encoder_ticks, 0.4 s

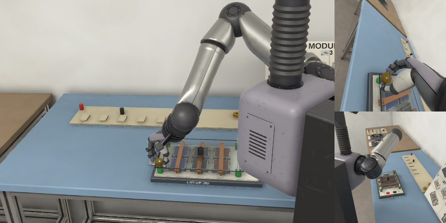R joints 118 8 52 126 57 67 -51, 398 54 57, 3 0 -100, 100 -2 3, 31, tips 12 17 104, 20 61 105, 5 61 106, -8 34 55. Torso joints 794. Base. Camera -361 642 694, 69 -57 -45, -65 -75 -5
3393,2137,2642,3477,2693,2811,1472,31,12,17,104,20,61,105,5,61,106,-8,34,55,794,0,0,2048

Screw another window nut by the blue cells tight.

3471,2257,2496,3491,2431,2332,1103,31,12,17,104,20,61,105,5,61,105,-8,34,55,794,0,0,2048
